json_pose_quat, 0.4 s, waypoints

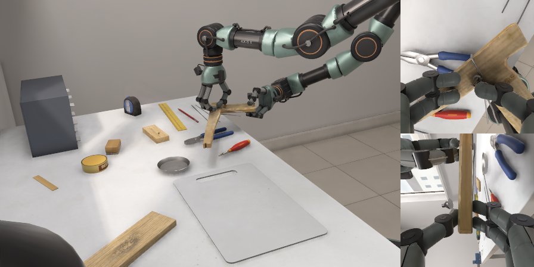R 545 58 842, 21 98 1, -1 1 -100, 9, tips 0 -14 145, 12 12 146, -12 11 146. L 643 127 850, 0 0 -100, -42 -91 0, 15, tips 0 17 129, 12 -15 131, -12 -15 131. Camera 149 1296 1302, 39 -83 -39, -91 -41 -6
{"right": {"position": [0.545, 0.058, 0.842], "rotation": [0.707, -0.700, 0.079, -0.072], "gripper": 0.009, "thumb": [0.000, -0.014, 0.145], "index": [0.012, 0.012, 0.146], "middle": [-0.012, 0.011, 0.146]}, "left": {"position": [0.643, 0.127, 0.850], "rotation": [0.001, 0.976, -0.216, 0.000], "gripper": 0.015, "thumb": [0.000, 0.017, 0.129], "index": [0.012, -0.015, 0.131], "middle": [-0.012, -0.015, 0.131]}}

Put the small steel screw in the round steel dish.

{"right": {"position": [0.545, 0.058, 0.843], "rotation": [0.708, -0.698, 0.078, -0.073], "gripper": 0.000, "thumb": [0.000, 0.011, 0.131], "index": [0.012, -0.006, 0.138], "middle": [-0.012, -0.006, 0.139]}, "left": {"position": [0.636, 0.122, 0.857], "gripper": 0.006, "thumb": [0.000, 0.014, 0.129], "index": [0.012, -0.012, 0.131], "middle": [-0.012, -0.012, 0.131]}}
